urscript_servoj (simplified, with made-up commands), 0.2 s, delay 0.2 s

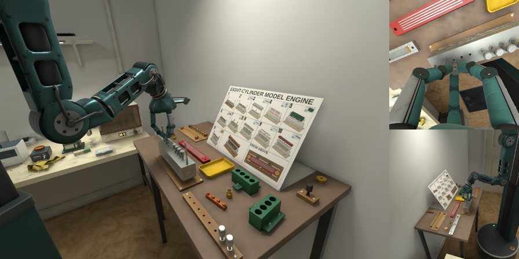R joints 13 -8 122 9 -75 167, 386 -53 135, 0 0 -100, -100 -2 0, 10, tips 0 -12 152, 14 8 152, -11 6 152. Torso joints 821. Base. Camera -158 -415 395, 85 38 -37, 38 -92 -7
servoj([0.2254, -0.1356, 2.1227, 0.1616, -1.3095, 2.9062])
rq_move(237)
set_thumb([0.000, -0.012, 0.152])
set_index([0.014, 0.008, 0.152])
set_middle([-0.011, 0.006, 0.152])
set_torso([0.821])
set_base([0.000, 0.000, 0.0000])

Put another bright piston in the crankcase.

servoj([0.2270, -0.1365, 2.1178, 0.1649, -1.3002, 2.9054])
rq_move(255)
set_thumb([0.000, -0.005, 0.148])
set_index([0.004, 0.002, 0.146])
set_middle([0.000, 0.001, 0.146])
